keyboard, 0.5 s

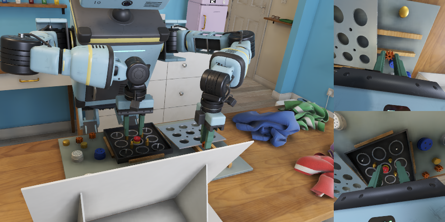R -72 478 797, -1 100 0, -95 -1 -32, 35. L 167 491 781, 1 100 0, 31 -1 -95, 23. Base. Camera 557, 4 44 90, 100 -8 0

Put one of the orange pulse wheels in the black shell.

R> a36 f1 s118 e16 z3 L> a103 r4 w17 e20 x10
